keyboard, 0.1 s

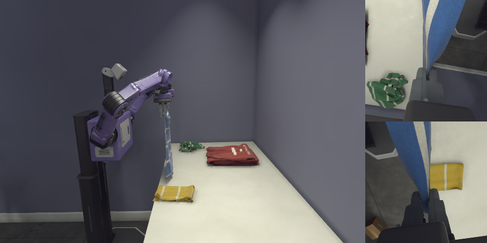R -116 242 1331, 0 100 0, 100 0 -2, 11. L -111 243 1594, 0 100 0, -100 0 2, 3. Base. Camera 1456, -1 21 98, 100 3 0

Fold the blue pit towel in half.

R> a2 r5 x6 L> a3 r5 x1
